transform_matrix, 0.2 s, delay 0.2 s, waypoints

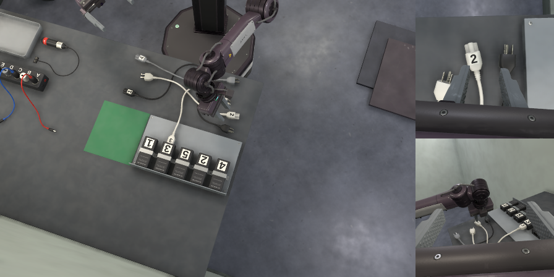R 434 -195 1150, 57 82 -7, 81 -58 -6, 110. L 614 158 880, 13 42 -90, 96 -30 1, 39. Camera 1061 205 2158, -26 -7 -96, -13 99 -3
right matrix: 0.086 0.815 0.573 0.434 0.025 -0.577 0.816 -0.195 0.996 -0.056 -0.070 1.150; gripper: 0.110
left matrix: 0.264 0.955 0.135 0.614 0.860 -0.296 0.416 0.158 0.437 0.007 -0.899 0.880; gripper: 0.039

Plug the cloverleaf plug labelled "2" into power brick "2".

right matrix: 0.085 0.815 0.573 0.434 0.025 -0.577 0.816 -0.194 0.996 -0.055 -0.070 1.150
left matrix: 0.177 0.981 0.082 0.606 0.884 -0.195 0.424 0.170 0.432 -0.003 -0.902 0.877
